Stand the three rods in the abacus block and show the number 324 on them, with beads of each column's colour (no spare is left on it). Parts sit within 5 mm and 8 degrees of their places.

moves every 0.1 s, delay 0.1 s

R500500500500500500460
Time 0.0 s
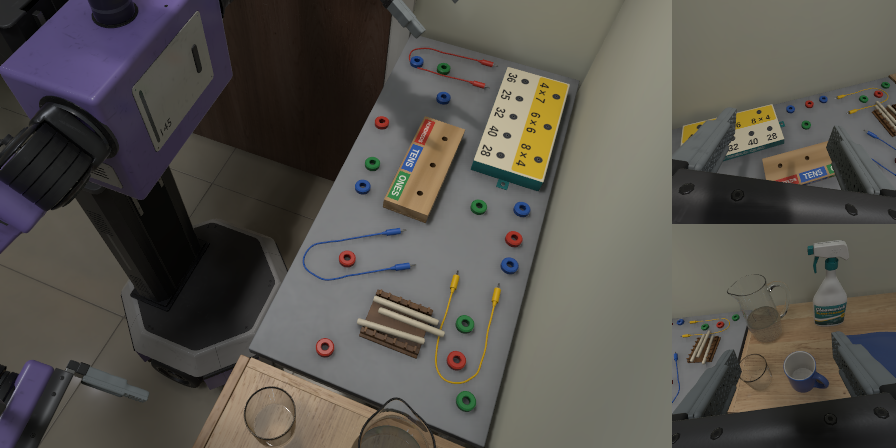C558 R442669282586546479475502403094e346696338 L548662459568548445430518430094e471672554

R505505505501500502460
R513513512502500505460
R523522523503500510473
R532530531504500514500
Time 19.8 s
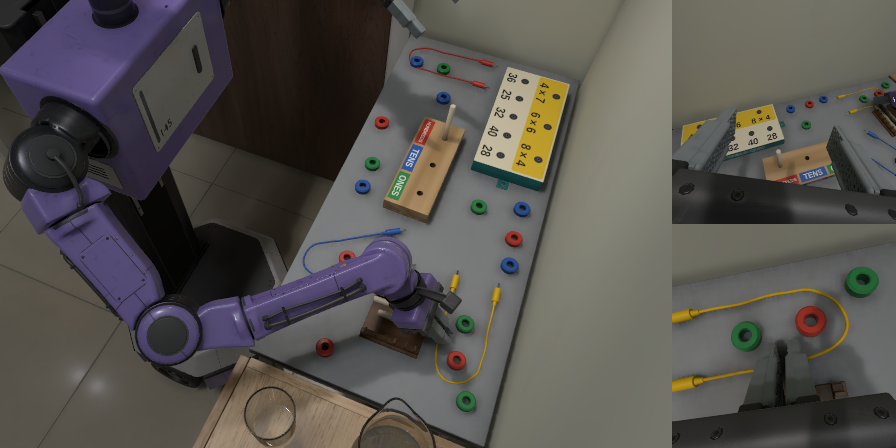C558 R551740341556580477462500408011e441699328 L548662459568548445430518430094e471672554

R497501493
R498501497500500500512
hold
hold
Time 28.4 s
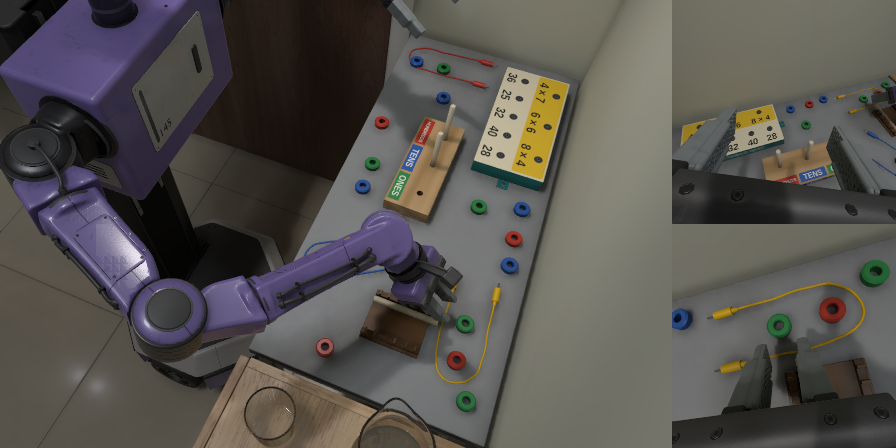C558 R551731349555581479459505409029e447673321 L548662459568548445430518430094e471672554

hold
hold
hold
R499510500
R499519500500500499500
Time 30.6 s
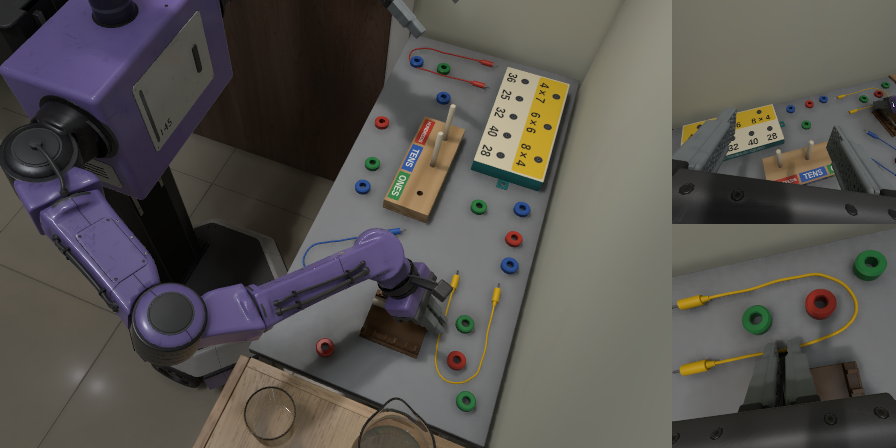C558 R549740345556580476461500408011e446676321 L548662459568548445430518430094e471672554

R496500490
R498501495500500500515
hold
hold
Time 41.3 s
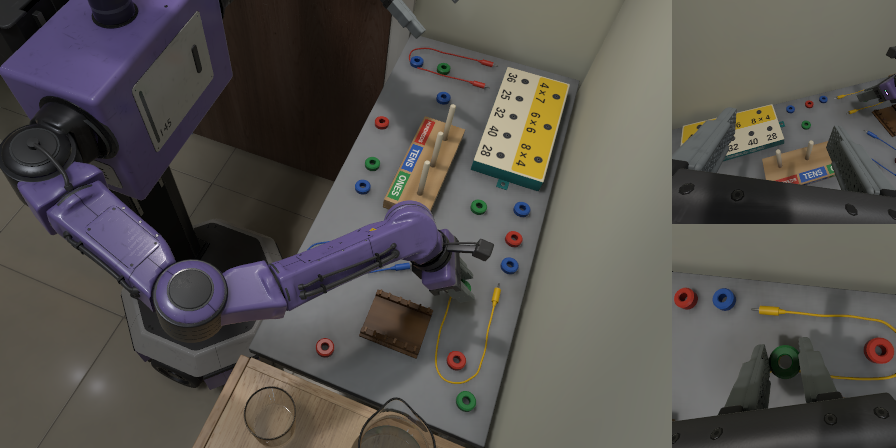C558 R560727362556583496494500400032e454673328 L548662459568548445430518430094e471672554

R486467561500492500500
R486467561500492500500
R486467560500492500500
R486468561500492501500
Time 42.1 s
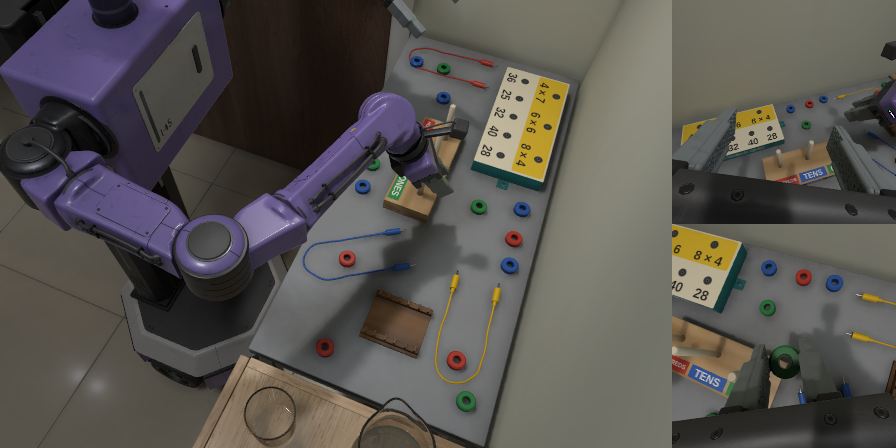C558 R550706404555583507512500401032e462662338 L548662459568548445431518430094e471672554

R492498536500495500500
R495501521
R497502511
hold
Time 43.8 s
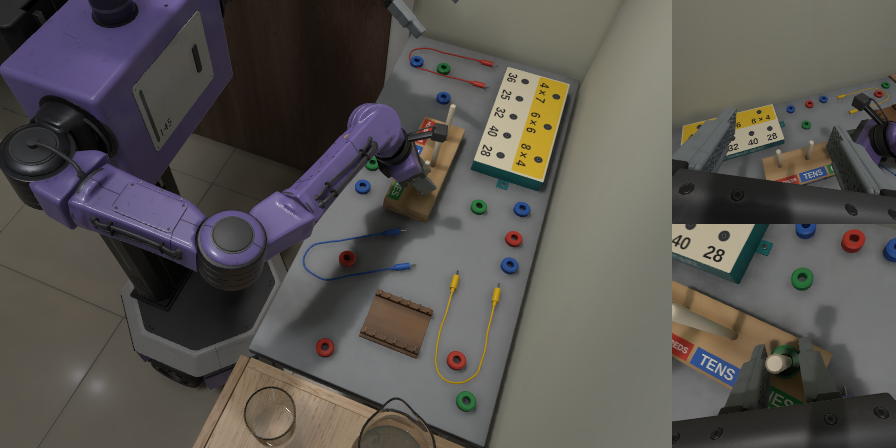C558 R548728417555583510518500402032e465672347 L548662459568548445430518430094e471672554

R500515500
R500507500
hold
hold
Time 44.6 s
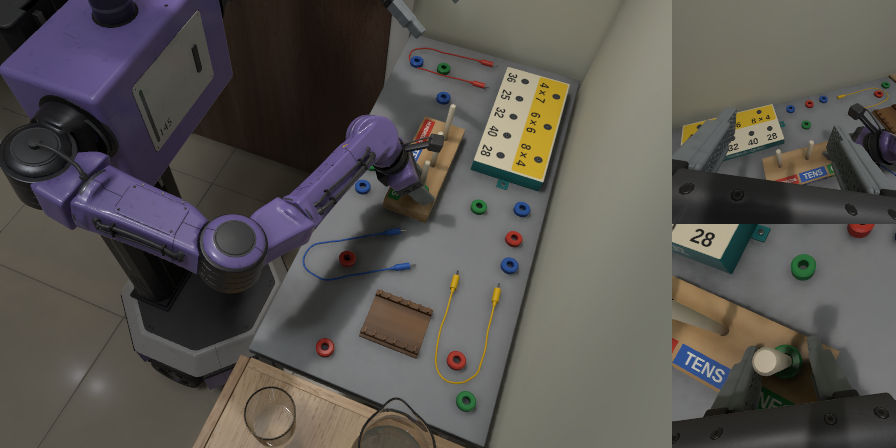C558 R547734417555583510518500402048e465676347 L548662459568548445430518430094e471672554

R498499499
R489493497
R479485492
R472479478500503500500
R472478461500506500500
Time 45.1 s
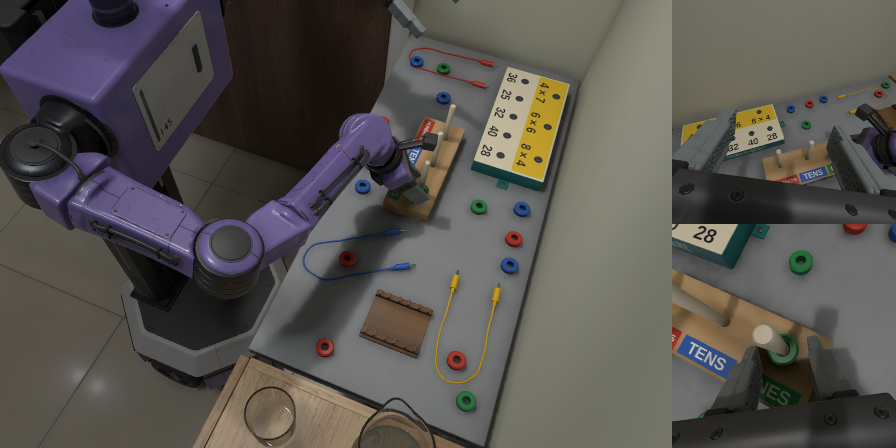C558 R543731416555583510518500402048e464674345 L548662459568548445430518430094e471672554

R478481445500509500500
R484484436500511500500
R489486432500512501500
R491487431500512501500
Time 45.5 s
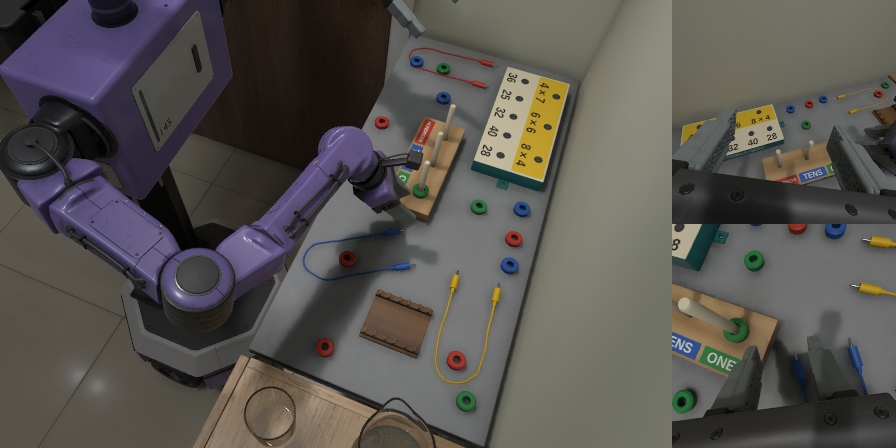C558 R536724397556582504508500400048e456669330 L548662459568548445430518430094e471672554

R493489430500513501500e467494466
R495490430500513500500e467497470
R500494429500513500500
R505498430499512500500
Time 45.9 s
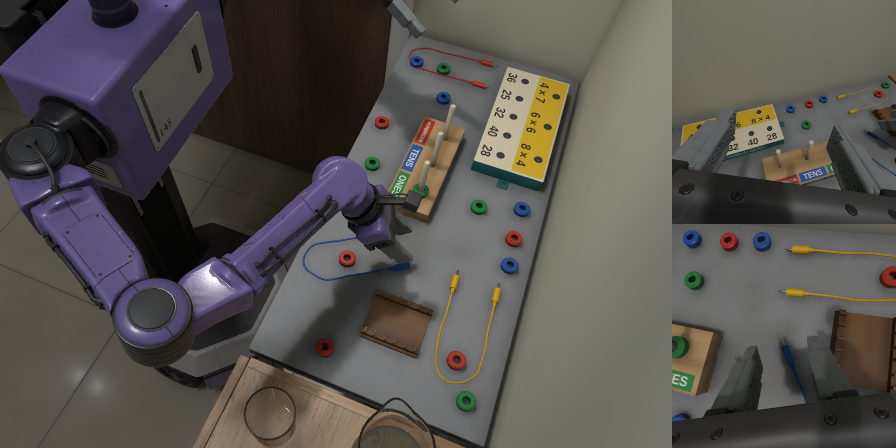C558 R534720374556583496493501400048e445667318 L548662459568548445430518430094e471672554

R512503431499512500500
R518507433499512500500
R524511436500513500500
R528514438500513500500
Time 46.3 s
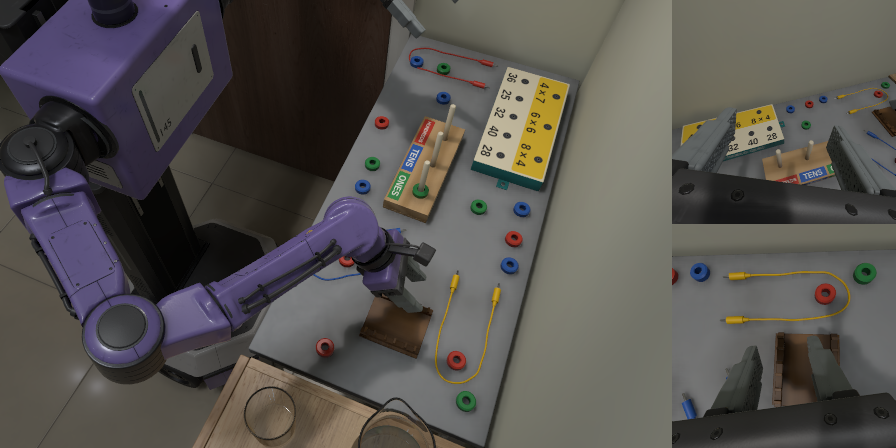C558 R538721350555583488479500402048e437667312 L548662459568548445430518430094e471672554

R531516440500513500500
R531518441500512500500
R531518443500512499500
R530516445499511499500
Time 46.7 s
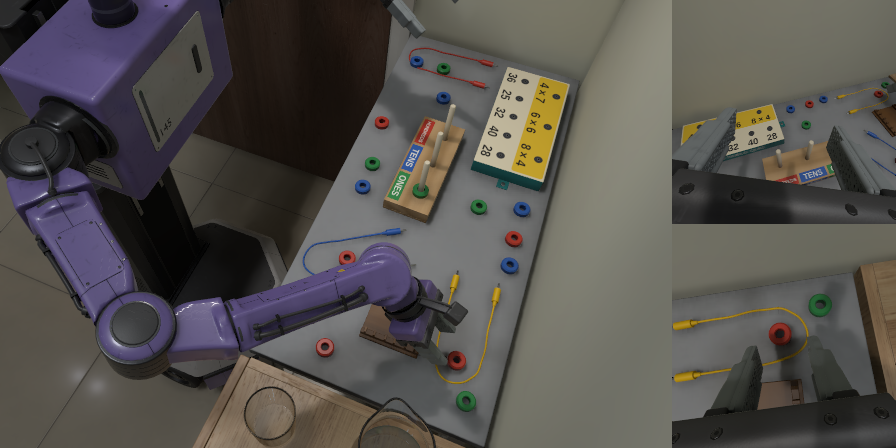C558 R548727329552583480464500407048e440669314 L548662459568548445431518430094e471672554

R525513455499510499500
R518510467499507499500
R510505482
hold
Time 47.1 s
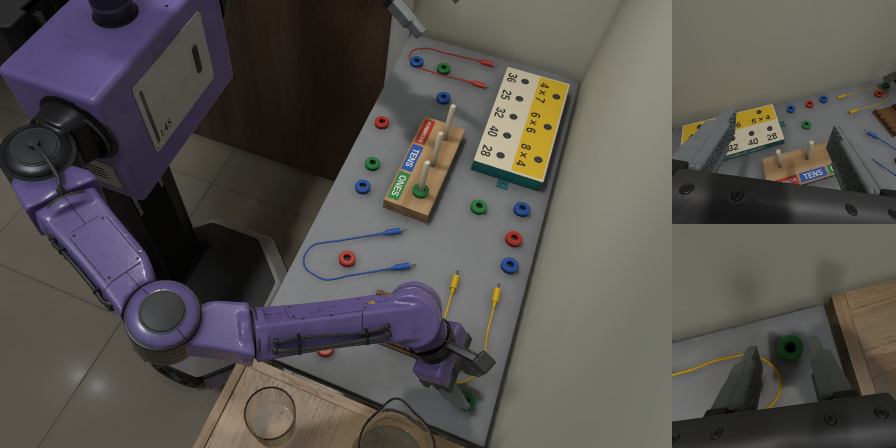C558 R557732314550583475454500411048e446672320 L548662459568548445431518430094e471672554

hold
hold
hold
R503512499
R505522497
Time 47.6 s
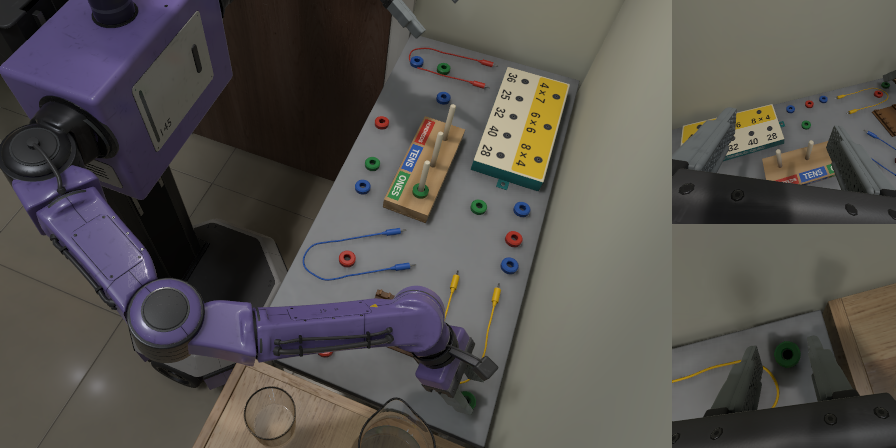C558 R557732313550582474454500411048e447672321 L548662459568548445430518430094e471672554

R506527497
R505523497
R503515499
R501507499500500500500
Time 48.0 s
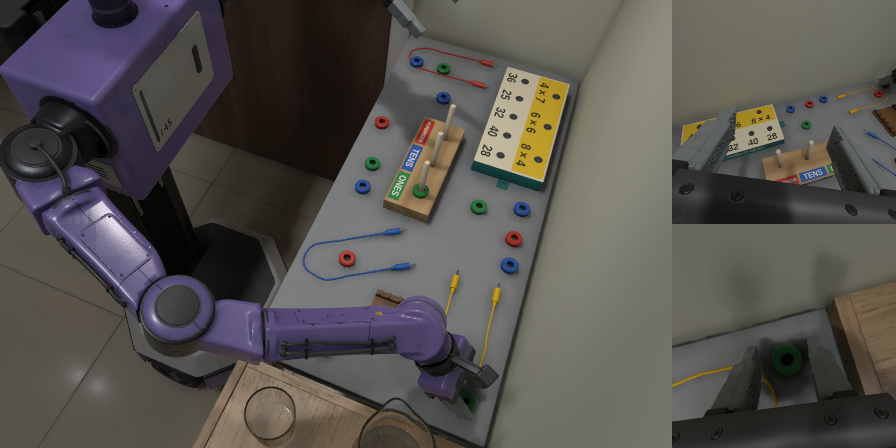C558 R559739312550583474454500411048e449676324 L548662459568548445430518430094e471672554

hold
hold
hold
R500501500500500500460
R500500500500500500460
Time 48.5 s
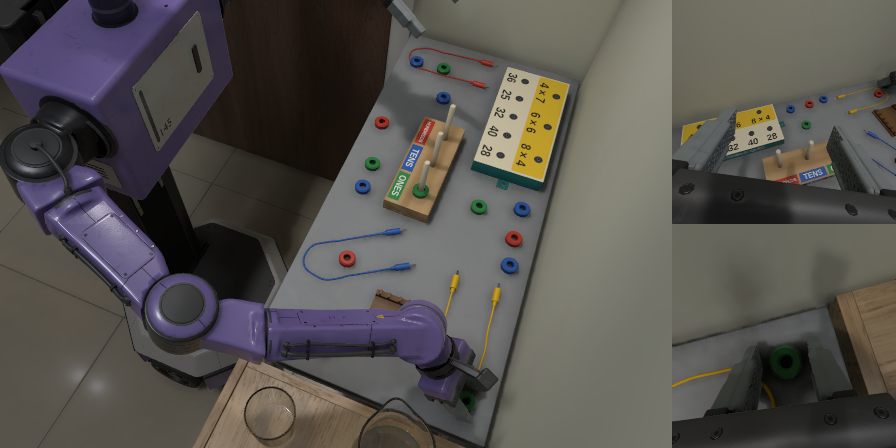C558 R559741312550583474454500411048e450677325 L548662459568548445430518430094e471672554

R500500500500500500460
R500500500500500500490
R500493502500499500490
R499482505500498500490
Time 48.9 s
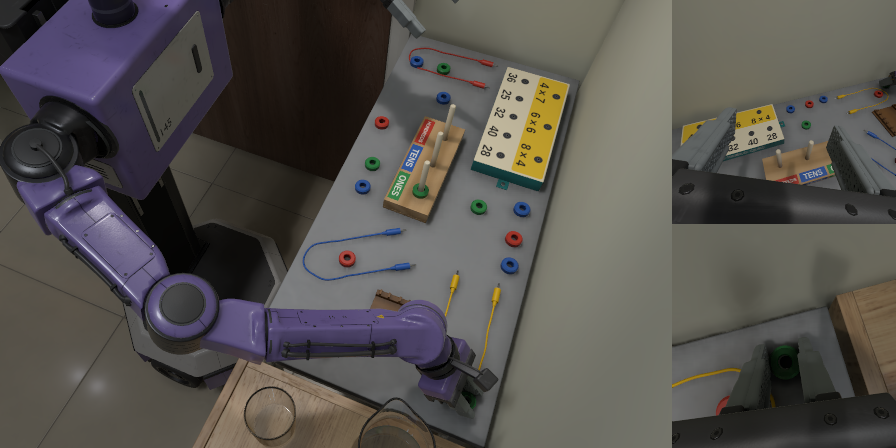C558 R559741312550583474454500411031e450677325 L548662459568548445430518430094e471672554

R498473517500495500500e495492491
R496471535500493500500e493490490
R494474551500492500500
R494476560500491500500
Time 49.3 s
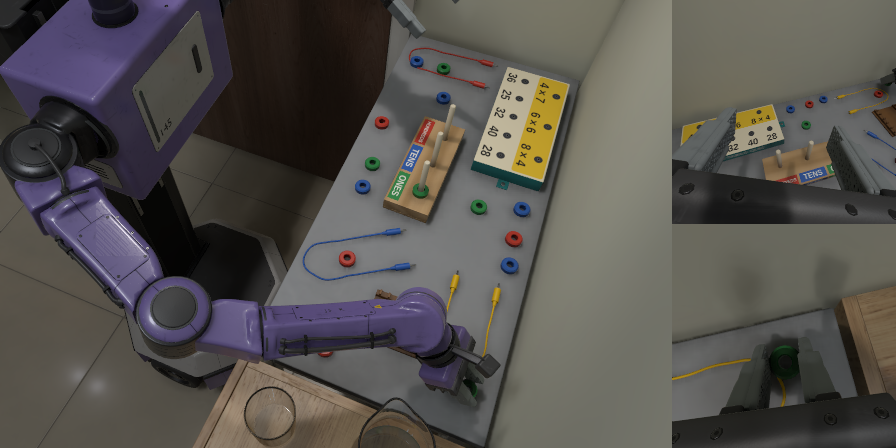C558 R559734317551583476458500409031e448674322 L548662459568548445430518430094e471672554

R494478563500491501500
R493479564500490501500
R493478564500490500500
R493478564501490500500
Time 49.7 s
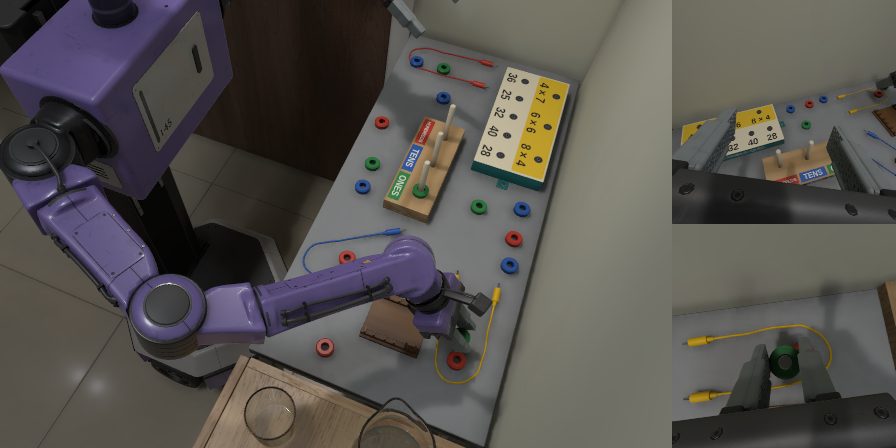C558 R557726338553583482468500405031e448670321 L548662459568548445430518430094e471672554

R493478564501491500500
R493479564501491501500
R493479564500490501500
R493479564500490500500e514492516
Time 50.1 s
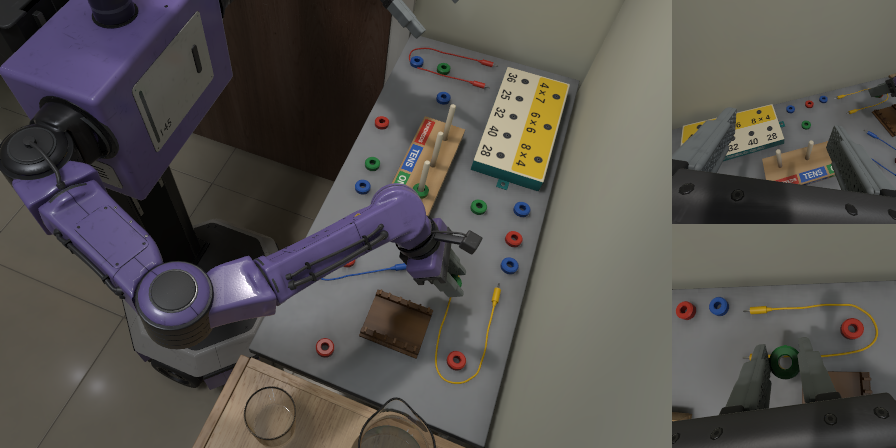C558 R554719360555583488479500402031e452666324 L548662459568548445430518430094e471672554

R493479564500490500500e517492520
R493478563500491500500e517491522
R493479564500491500500e518491525
R493480564500490500500e518490526
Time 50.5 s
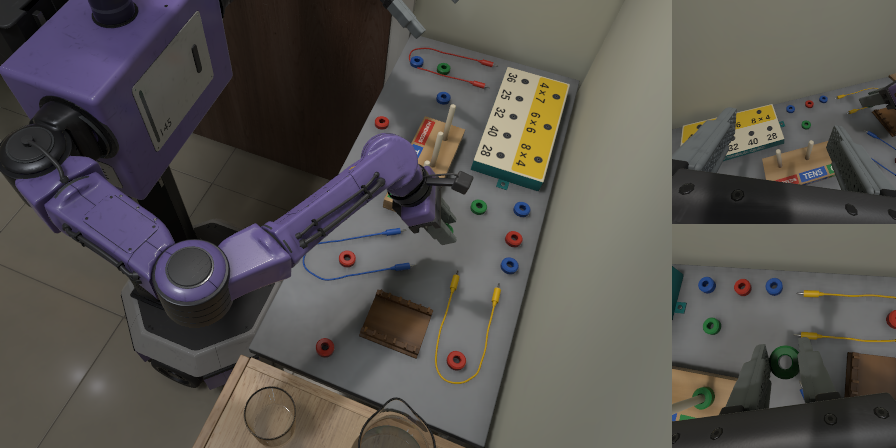C558 R552711382556583494490500400031e457663331 L548662459568548445430518430094e471672554

R492485564500490500500
R492490563500491500500
R493496555501492500500
R495500543501494500500
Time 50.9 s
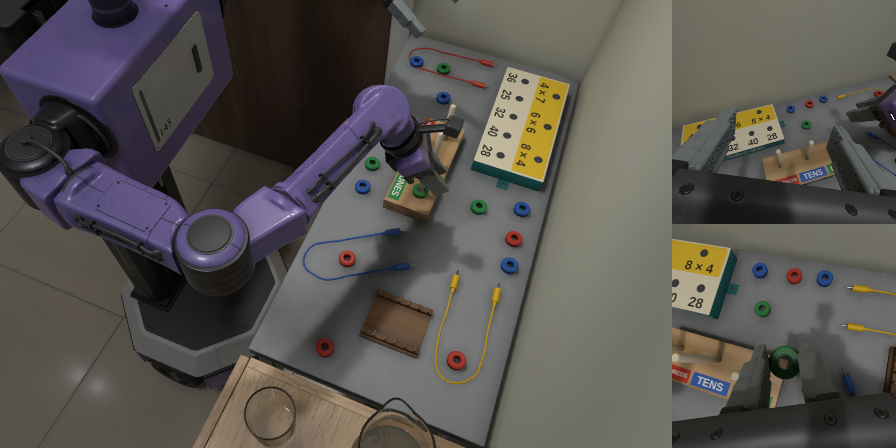C558 R549706404556583500501500400031e463659340 L548662459568548445430518430094e471672554

R497501527501496500500
R498501515500498500500
hold
hold
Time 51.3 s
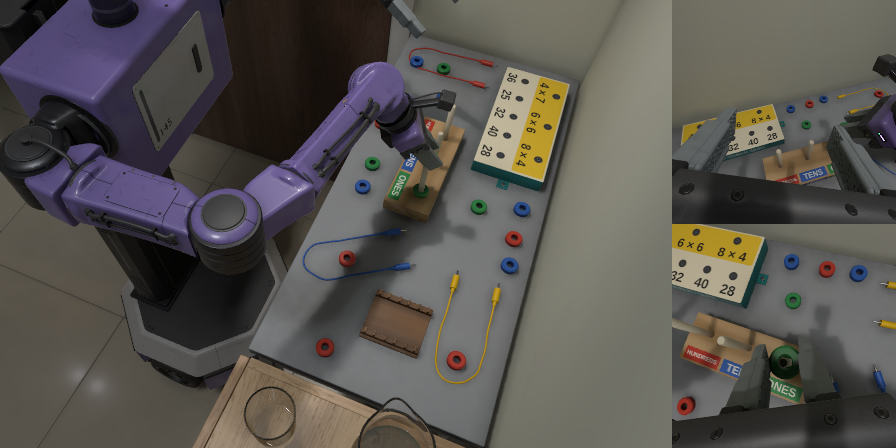C558 R548706416556583504507500400031e466659347 L548662459568548445430518430094e471672554

R500500500
hold
R500500500
hold
R500501500
R500504500
R500508500
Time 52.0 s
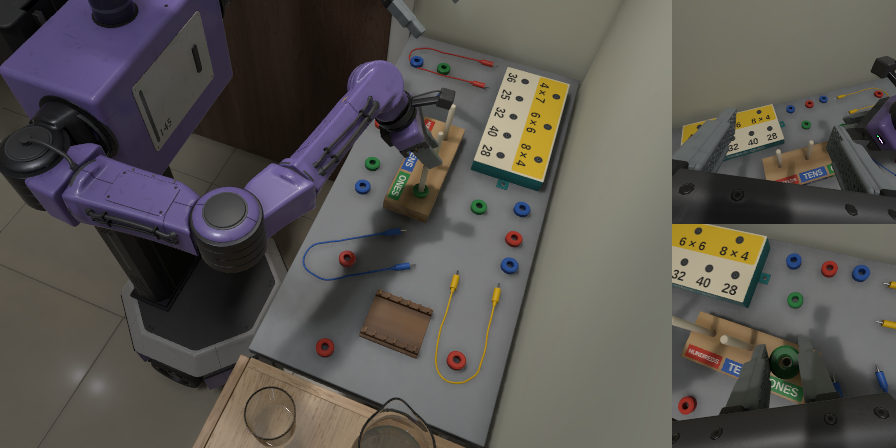C558 R548706417556583504507500400031e466659347 L548662459568548445430518430094e471672554

R500511500
R500519500
R500531500
R500543500
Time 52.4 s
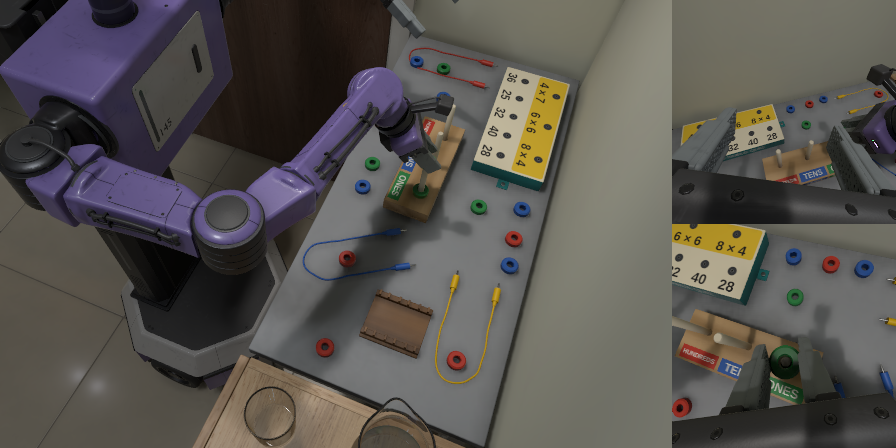C558 R548711417556583504507500400031e466661348 L548662459568548445430518430094e471672554

R500551499
R500546500
R499533500
R499518500
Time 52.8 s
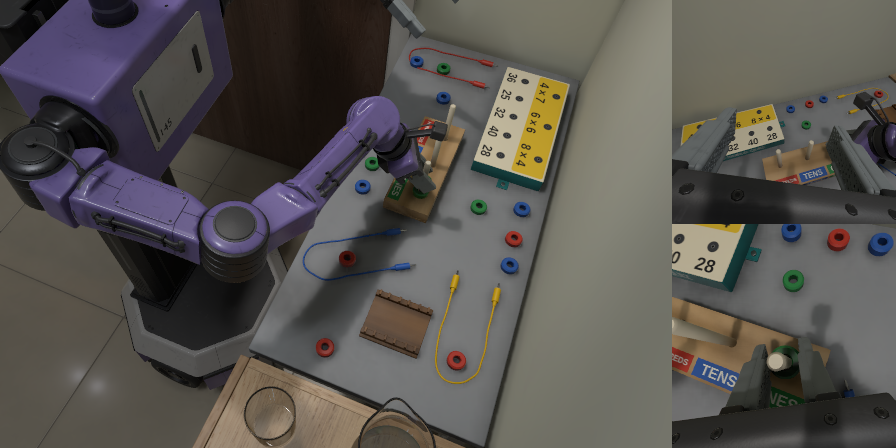C558 R548727417556583504507500400031e466669349 L548662459568548445430518430094e471672554

R499508500
hold
hold
hold
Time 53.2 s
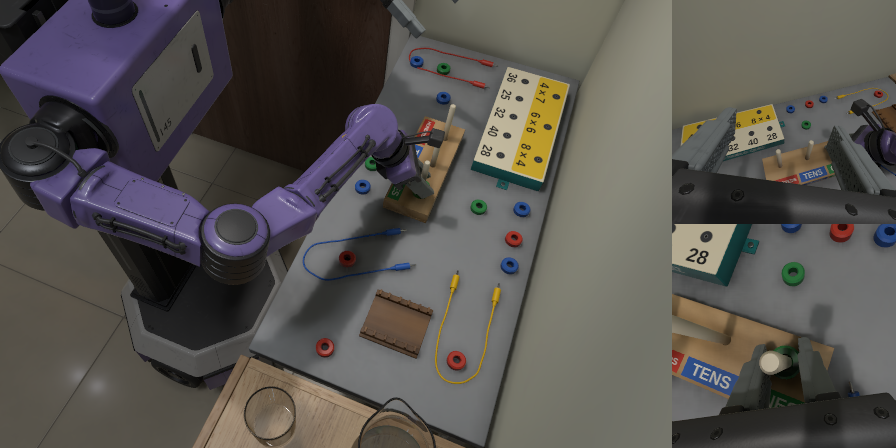C558 R548730417556583504507500400031e466672349 L548662459568548445430518430094e471672554

R500500500500500500517
hold
hold
hold
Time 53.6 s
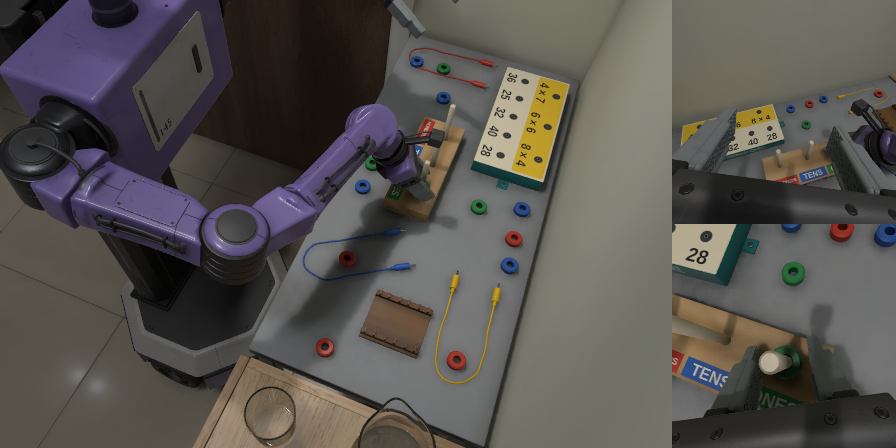C558 R548730417556583504507500400048e466672349 L548662459568548445430518430094e471672554

R498499500 L500501499500500500460
R489493499 L504510493501500502460
R478485496 L509520485502499504460
R470473486500501500500 L515533475503499507487
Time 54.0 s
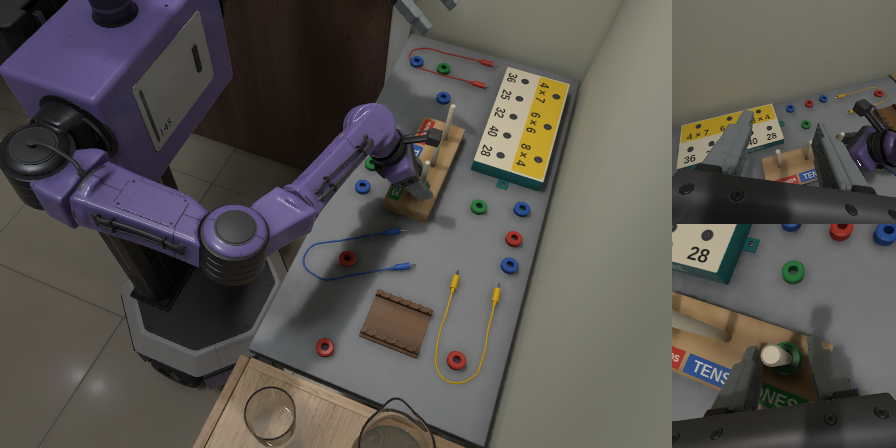C558 R546729417556583504507500400048e466671348 L549664458567549445430517430054e471672554

R467465474500503500500 L519541468504499509500
R470460463500505500500e481478461 L521548464505499510500
R474458456500506501500 L522550463505499510500
R478458452500506501500 L522551463505498510500
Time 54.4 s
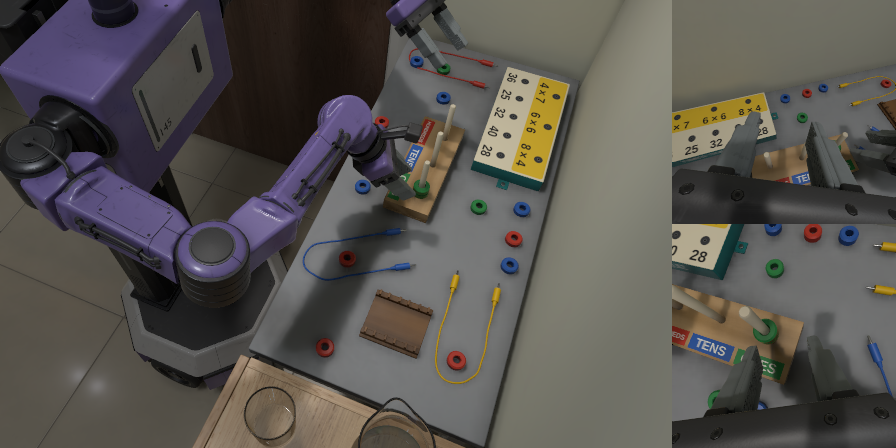C558 R535717408557582502504500400048e461665337 L555678448562559448430514430048e480657551

R480457451500506501500 L522550462505498510500
R480457451500507501500 L521550462505499510500
R481457450500507501500 L521549462505499510500
R480457451500507501500 L521549463504499510500
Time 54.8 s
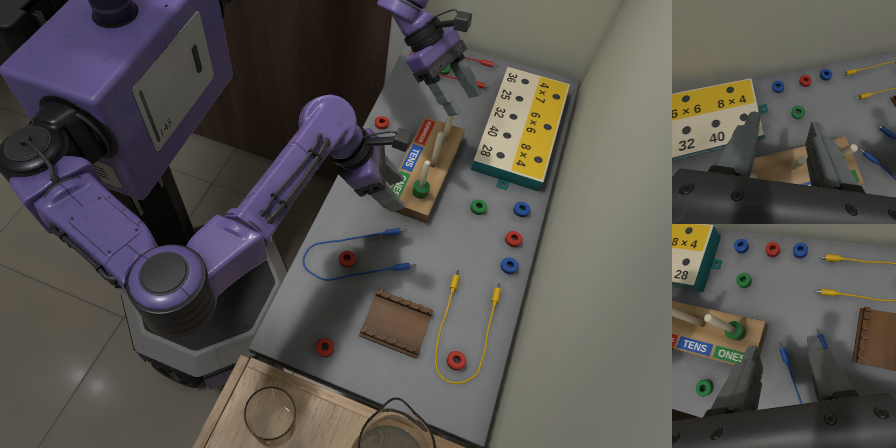C558 R528702391557582498497500400048e452657324 L563695435556569454430509430048e495640537

R480457451500507501500 L522549463504499510500
R480457451500507501500 L522549462504499510500
R480457451499507500500 L521549463505499510500
R480457451499506500500 L519550465505499510500
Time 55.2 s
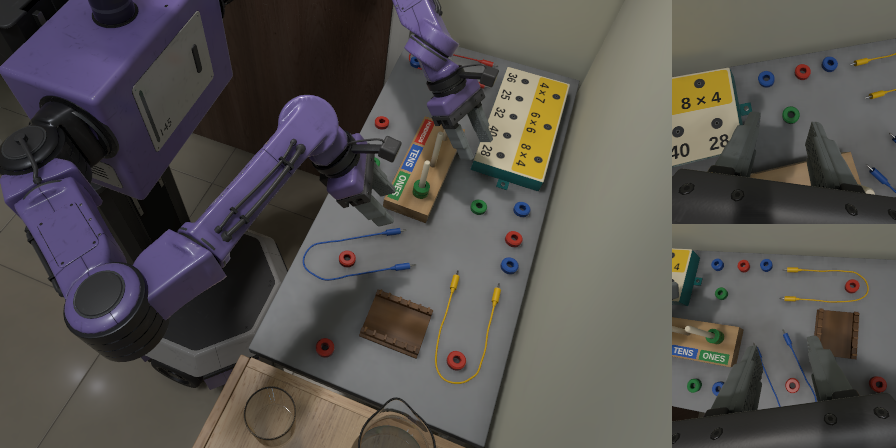C558 R522688375556583494489501401048e439650314 L571712422547578458430505429048e508637517

R480456451500507500500 L516549470504498509500
R480456451500507501500 L511542480503499507500
R480456451500507501500e465491488 L506533489502499505500
R480457452500506501500 L502519496501500503500
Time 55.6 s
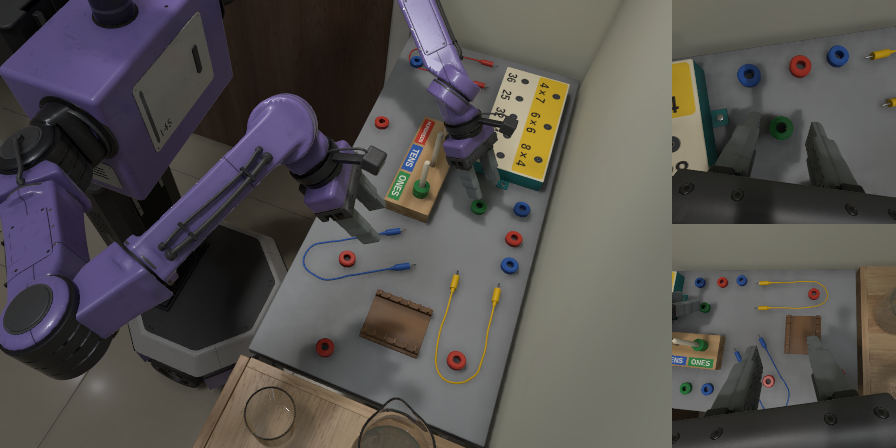C558 R515673358556582489481500402048e426645308 L576728413539584463430501428048e515644499

R481459455500506500500 L500509499
R484467463500505500500
R488476472500504500500
R493486484
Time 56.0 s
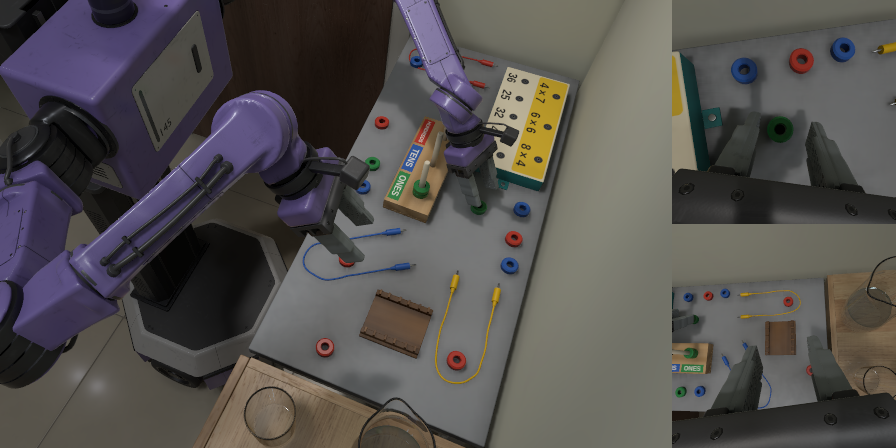C558 R509660343555582486475501403048e415642305 L576732412537585464430500428048e516647496

hold
R500498498499501501500
hold
hold
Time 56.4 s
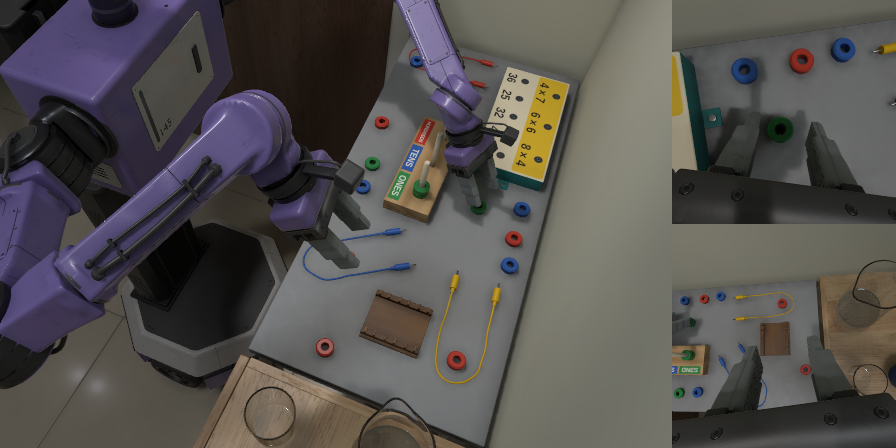C558 R508657340554583485473500404048e413642304 L576732412537585464430500428048e516647496

R500500500500500500500
L500502500
L502511498
L504521497
L505526496500499500500
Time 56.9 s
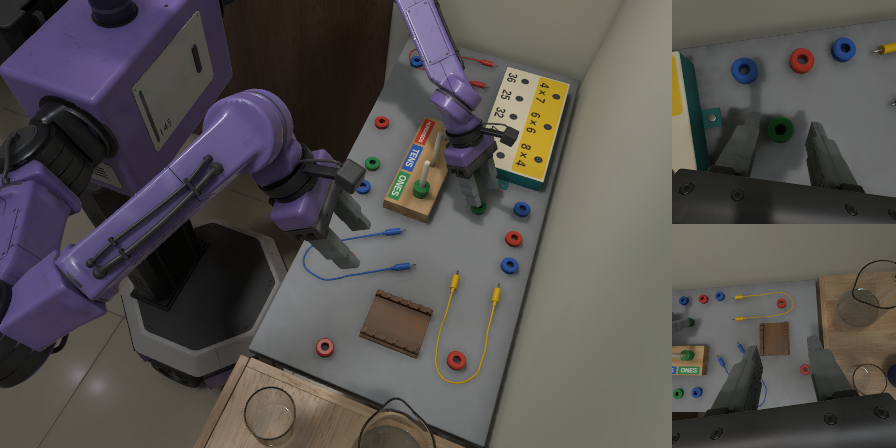C558 R508657340554583485473500404048e413641305 L576733412537585464430500428048e517648496

L504523496
L502515497
L501507499
hold
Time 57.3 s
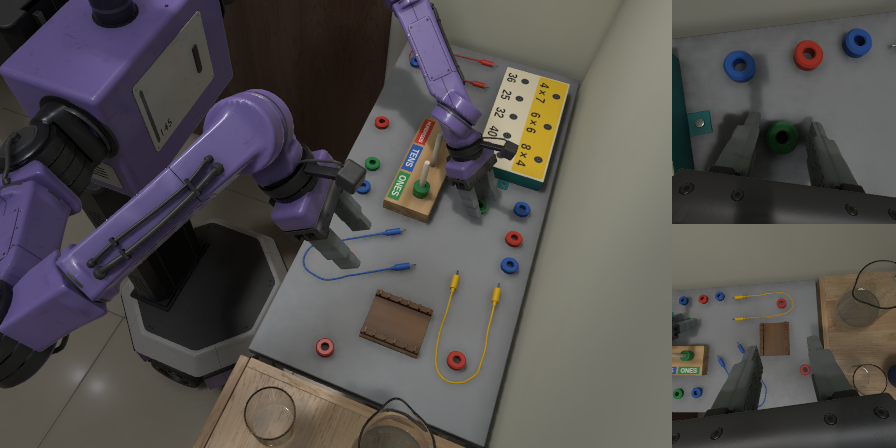C558 R508658340554583485473500404048e413641305 L578741411538585464431500428048e518653492

hold
L500500500500500500460
L500500500500500500460
L500500500500500500466
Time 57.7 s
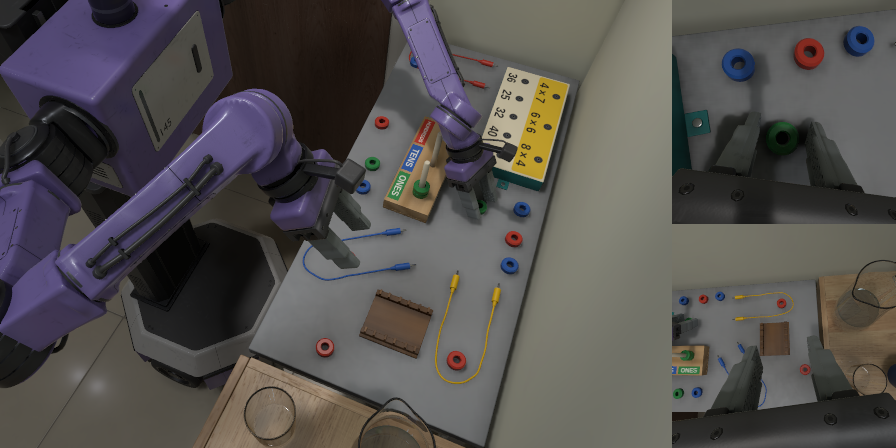C558 R508657340554583485473500404048e413641305 L578741411538585464431500428034e518653492

hold
L499498500
L498488500
L496475501
L489461502500499500500
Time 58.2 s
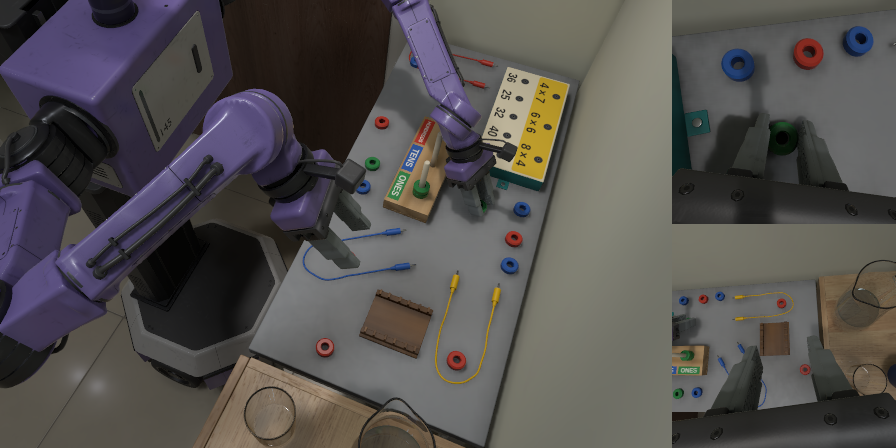C558 R508658340554583485473500404048e413641305 L578740411538585464431500428031e517653492

L480453503
L473448504501498500500
L469446504
L466448505
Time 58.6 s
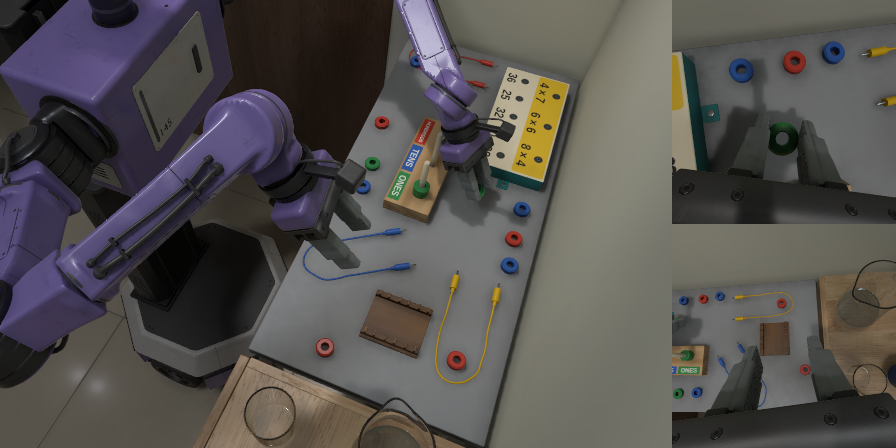C558 R508658340554583485473500404048e413641305 L572726412539585464432500427031e515643498

L463451505500499501500
L457462506500498501500
L453474506
L458488506
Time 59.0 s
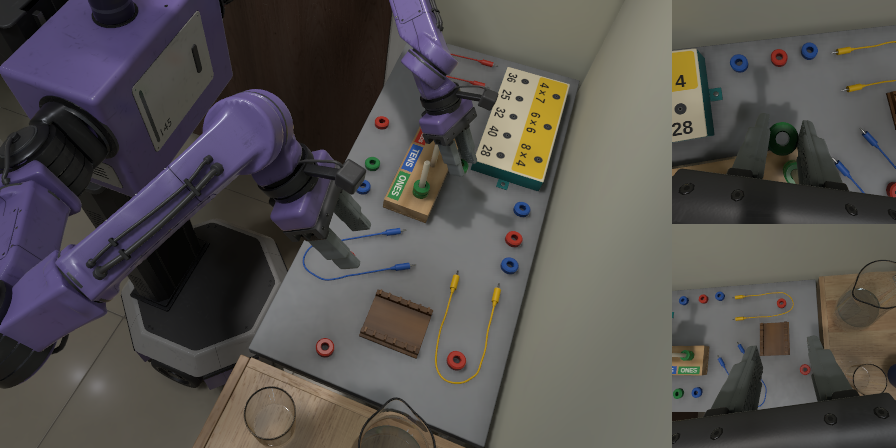C558 R508658340554583485473500404048e413641305 L560709413539585465433500426031e510632506

L469496504
L482501502
L491502501
hold
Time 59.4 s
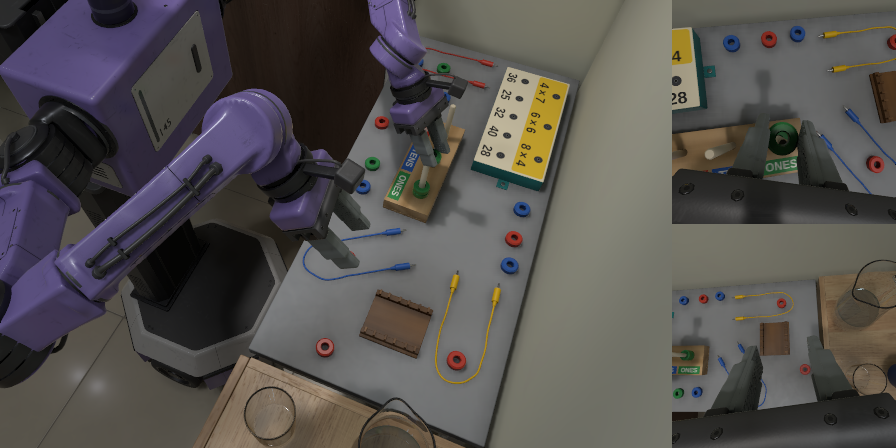C558 R508657340554583485473500404048e413641305 L548705415539585466434500425031e507629510

hold
hold
L499502501
L499504501
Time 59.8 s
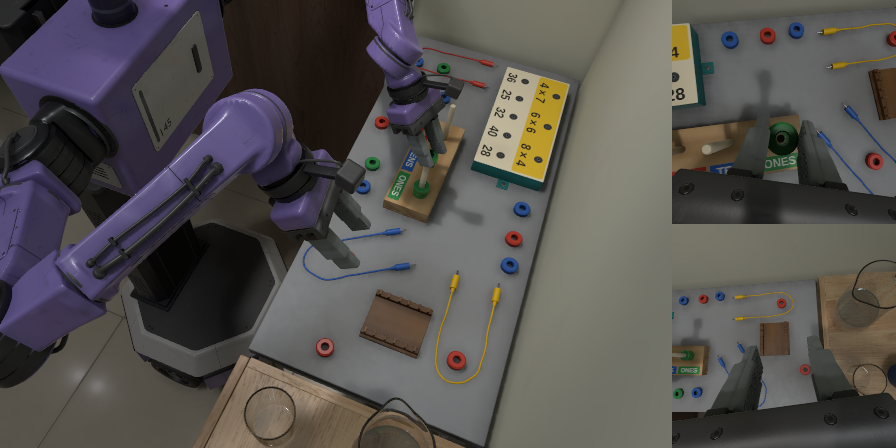C558 R508657340554583485473500404048e413641305 L547706415539585466434500425031e507629510

L499508501
L500513500
L500522500
L499532500
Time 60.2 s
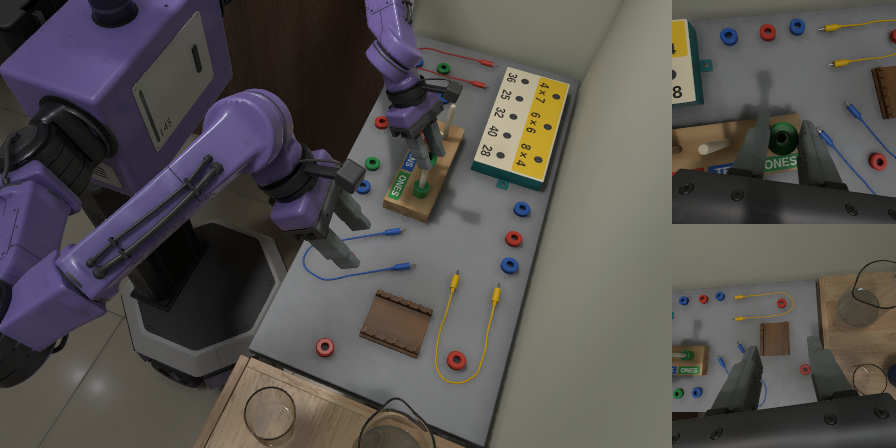C558 R508657340554583485473500404048e413641305 L547709415539585466434500425031e507630510

L499539500
L499541500
L500533500
L500522501
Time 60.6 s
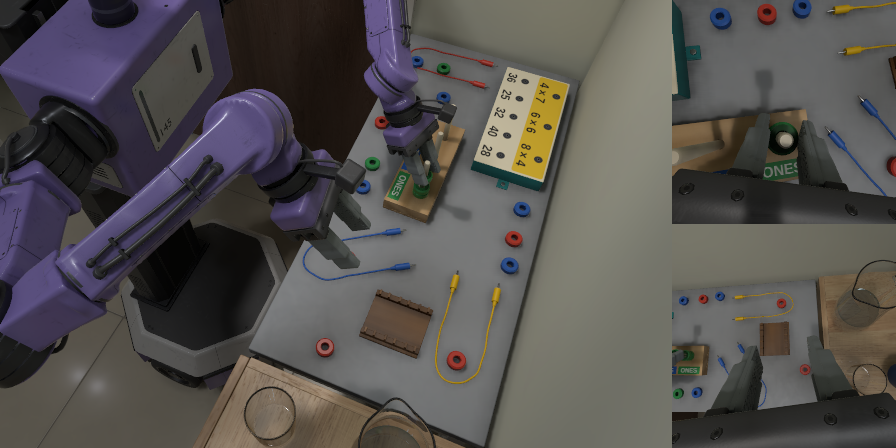C558 R508658340554583485473500404048e413641305 L547722415539586466434500425031e511634507

L500510500
hold
hold
hold
L500500500500500500517
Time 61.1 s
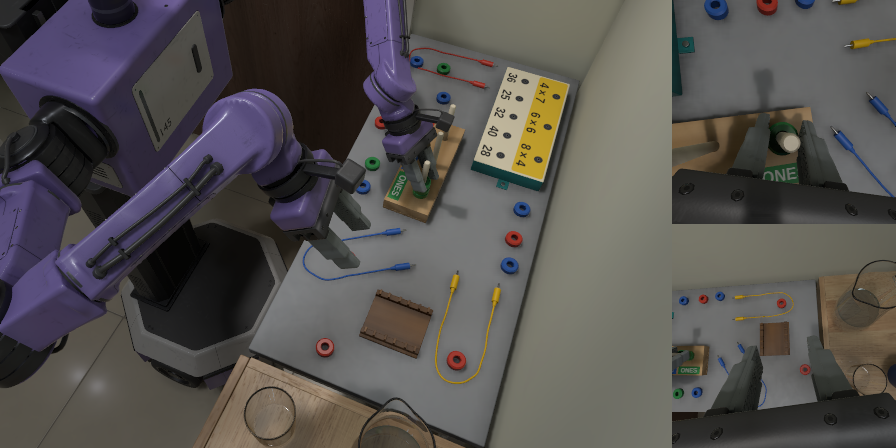C558 R508657340554583485473500404048e413641305 L547726415539585466434500425031e512637505

hold
hold
hold
L496497503
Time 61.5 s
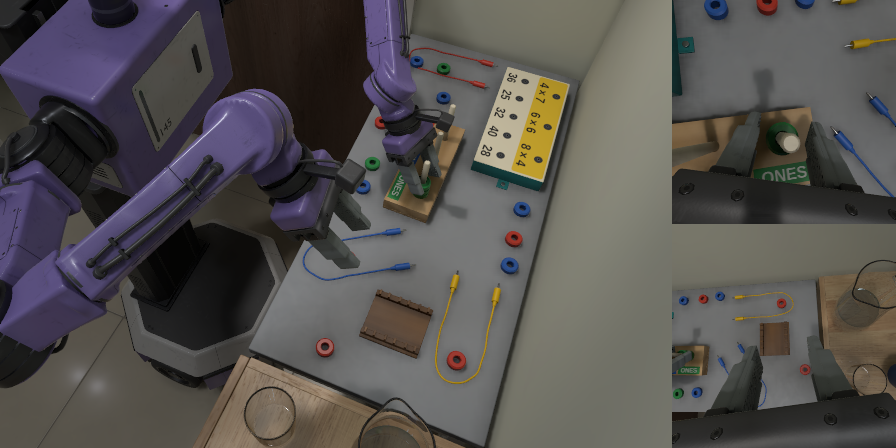C558 R508658340554583485473500404048e413641305 L547726415539585466434500425048e512637505

L489491509
L480488519500499500500
L471489528501499501500
L465499535501498502500
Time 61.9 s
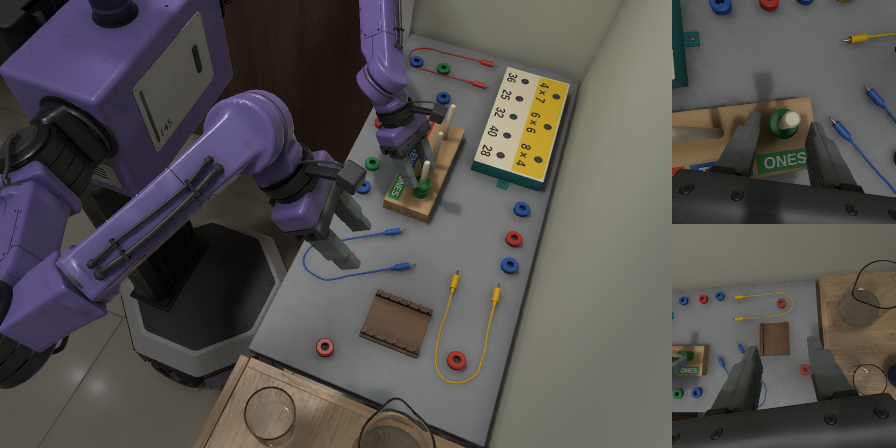C558 R508658340554583485473500404048e413641305 L543723419539585466434500425048e510636509

L463510538502498502500
L463519538502497503500
L465523537503497503500
L470521532
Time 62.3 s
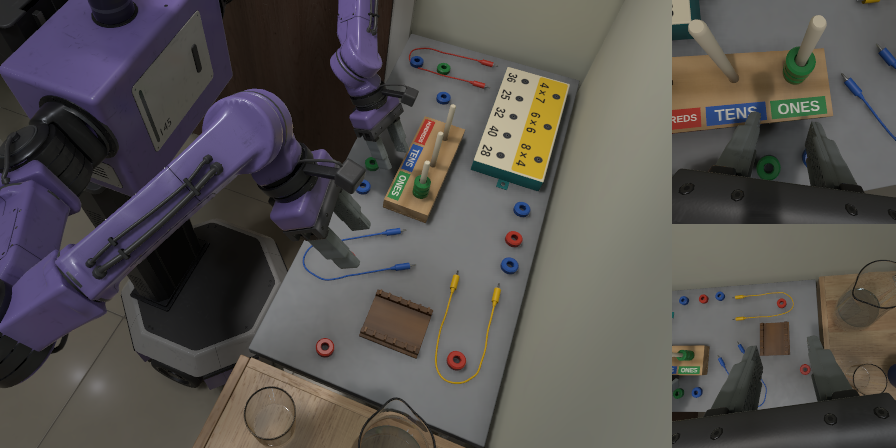C558 R508657340554583485473500404048e413641305 L530726432538587468436500423048e506636520

L477516525502498502500
L484511516
hold
hold
